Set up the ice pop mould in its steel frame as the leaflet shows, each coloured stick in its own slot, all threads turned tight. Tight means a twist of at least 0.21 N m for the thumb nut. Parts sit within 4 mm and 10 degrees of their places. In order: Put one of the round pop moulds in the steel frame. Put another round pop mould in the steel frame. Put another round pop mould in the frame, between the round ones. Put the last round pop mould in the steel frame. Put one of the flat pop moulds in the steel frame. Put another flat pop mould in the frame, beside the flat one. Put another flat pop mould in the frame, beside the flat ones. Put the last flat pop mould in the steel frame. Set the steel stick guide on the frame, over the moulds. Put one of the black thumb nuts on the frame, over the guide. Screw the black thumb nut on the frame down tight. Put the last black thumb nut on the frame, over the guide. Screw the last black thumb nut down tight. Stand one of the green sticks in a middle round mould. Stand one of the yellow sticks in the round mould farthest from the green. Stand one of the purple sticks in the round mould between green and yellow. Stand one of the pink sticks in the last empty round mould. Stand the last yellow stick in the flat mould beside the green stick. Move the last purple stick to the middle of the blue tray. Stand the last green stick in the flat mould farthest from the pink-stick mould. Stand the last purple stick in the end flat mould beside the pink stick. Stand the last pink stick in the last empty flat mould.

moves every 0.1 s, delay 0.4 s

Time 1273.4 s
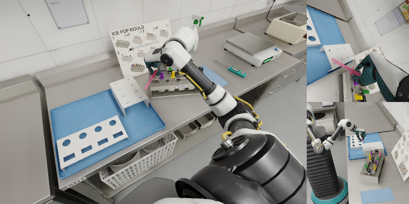C549 R501603391505596529409493541006t514530625i516557626m507544567r490542560l478540554e567597318 E463549

R532490542520490497500
R534488540520492496500
R534493540518492495500
R531503541516490494500t501506499
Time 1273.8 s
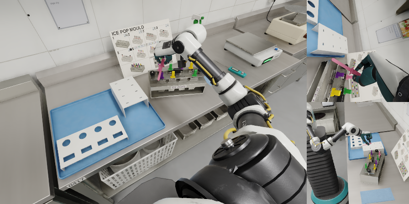C549 R512602411501586552402490517006t515530625i516557626m507544567r490542560l478540554e573589320 E463549

R523511536514489494500i501494498
R513513527511489495500m500499501
R505509516507491496500
R500503505r500500501
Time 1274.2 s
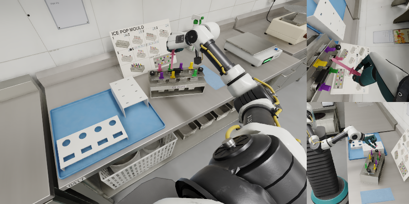C549 R526600430498570571400494502006t515530625i516557626m507544567r490542560l478540554e572585323 E463549

R500499499502499499500
hold
hold
hold
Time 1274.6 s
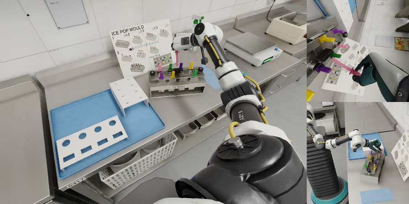C549 R530604438492562578401500490006t515530625i516557626m507544568r490542560l478540554e565585327 E463549

hold
hold
hold
hold
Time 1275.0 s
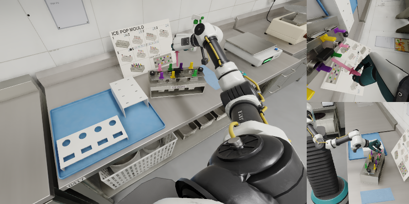C549 R530604438492561578401500490006t515530625i516557626m507544568r490542560l478540554e565585327 E463549

R499497497
R499497496
R500497497
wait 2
R500502491
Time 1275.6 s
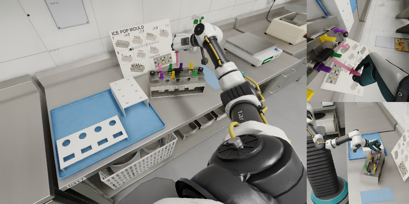C549 R530604438492562578401500490006t515530625i516557626m507544568r490542560l478540554e566585326 E463549

R501505483499500500500
R502503478493500499500
R502497477486500499500
R502492478480500498500
R501491479477500498500
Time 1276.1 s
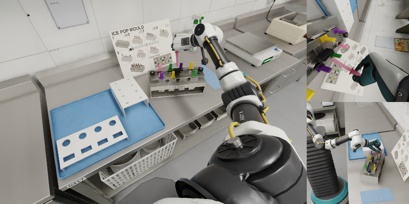C549 R530605436492562578401500490006t515530625i516557626m507544568r490542560l478540554e571585323 E463549

R500493479475500498500
R501496479474500497500
R501498481475500497500
R501499485477500497500
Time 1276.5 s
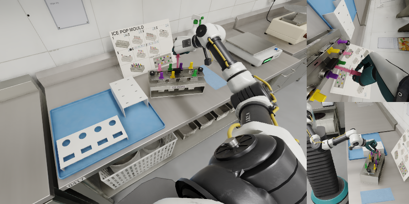C549 R531605427494577563400500490006t515530625i516557626m507544568r490542560l478540554e570582325 E463549

R500497496483500498500t501507498i501493498
R498492505489500499500t501508498r500500499
R499481506494500499500m500501499
R503474500
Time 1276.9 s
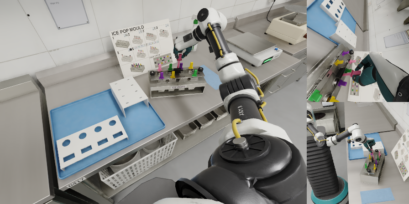C549 R532605418496594532400499490006t515530625i516557626m507544568r490542560l478540554e558579333 E463549

R516484486498500499500t501506499
R526501474496500499500i501494498
R522514477m500499501
R510518487498500500500r500500501
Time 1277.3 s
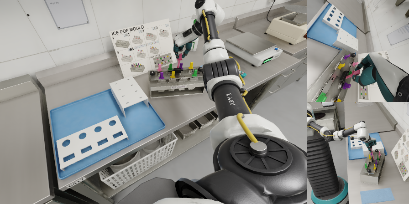C549 R533600419497598518400499490006t515530625i516557626m507544567r490542560l478540554e547567339 E463549

R501512495499500500500i501494498
R497503498
hold
hold
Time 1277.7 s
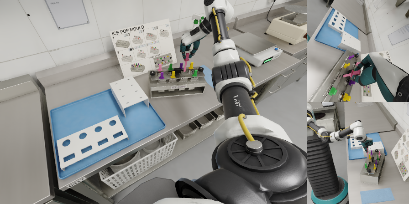C549 R540602413498599514400500490006t515530625i516556626m507544567r490542560l478540554e557574335 E463549

hold
hold
hold
hold
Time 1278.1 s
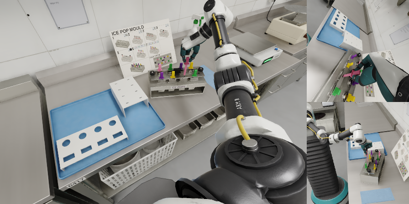C549 R540604412499599514400500490006t515530625i516556626m507544568r490542560l478540554e558574334 E463549

hold
R498502499
R497506500
R498507499
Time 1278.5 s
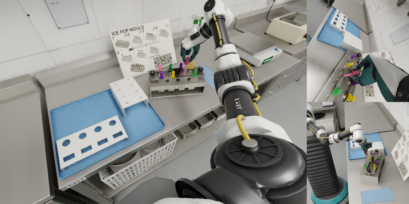C549 R540604412498599514400500490006t515530625i516556626m507544568r490542560l478540554e558574335 E463549

R500505498
R500504498
R500504497
R499502497
hold
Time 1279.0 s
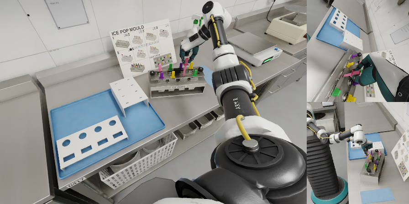C549 R540607413498599513400500490006t515530625i516556626m507544568r490542560l478540554e557575335 E463549

hold
hold
hold
hold
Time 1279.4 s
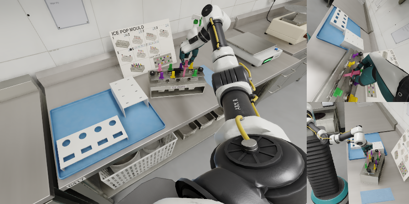C549 R540609413498599514400500490006t515530625i516556626m507544568r490542560l478540554e556576335 E463549

hold
R500506498
R499515498
R499521498499501499500
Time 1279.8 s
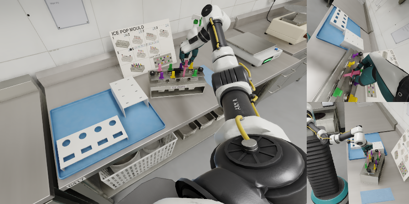C549 R540609413498599514400500490006t515530625i516556626m507544568r490542560l478540554e556576335 E463549

R499523498
R499522498
R499520498
R499515498500500499500
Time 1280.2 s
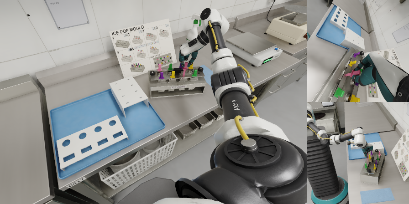C549 R540615413499599513400500491006t515530625i516556626m507544568r490542560l478540554e555577334 E463549

R499510497t500505499i501495499
R500504497t500502500i500498500
Rt500499500i500501500
Rt500497500i499503500
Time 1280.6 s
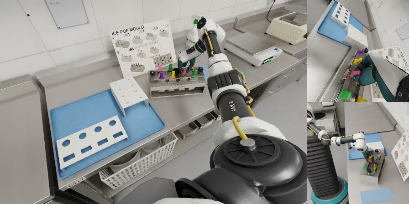C549 R540624413500599512400501491006t515530625i516556626m507544568r490542560l478540554e553579334 E463549

Rt500495499i499505499
Rt500494499i499510499m500500502r500500502l500500502
Rt500499499i499508499m500499503
R499497497t500502500i500504500m500499504
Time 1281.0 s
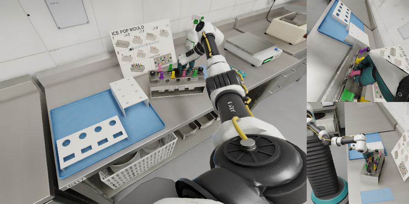C549 R540626414500599512400501491008t515528625i516558626m507544568r490542560l478540554e553579335 E463549

Rr499500502l500500502
Rt500502500m500500502
Rm500501502r500500502l500500502
hold
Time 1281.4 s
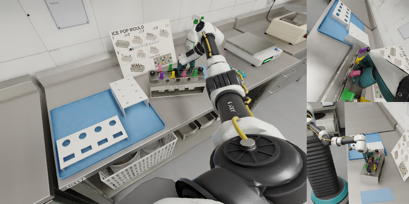C549 R540626413500599512400501491015t515525624i515567625m507543571r490542562l478540556e553579334 E463549

Rr500499501
Rm499500501r500499501l501499501
hold
Rr500499501
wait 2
R500489495
R499479493
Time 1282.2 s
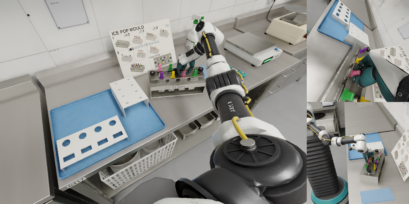C549 R540626414500599512400501491013t515527624i515566625m506543574r490540566l479539559e553579334 E463549

R500469491
R499464489t500494500i500506500
R498459488t500482500i500518500
R497457488t500481500i499519500
R497457488
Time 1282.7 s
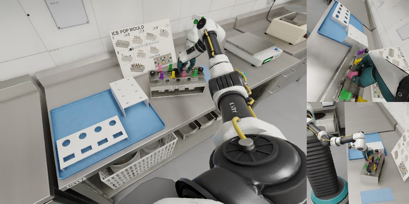C549 R539619412500599512400501491013t515527624i515566625m506543574r490540566l479539559e557580333 E463549

R498458488i500505500
R498464489
R498472492
R499485494
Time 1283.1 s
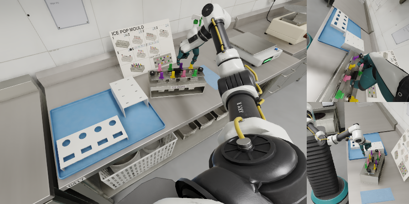C549 R539602408501599513400502491041t515509624i515585626m506543574r490540566l479539559e563577332 E463549

R500494497
hold
hold
R499498498
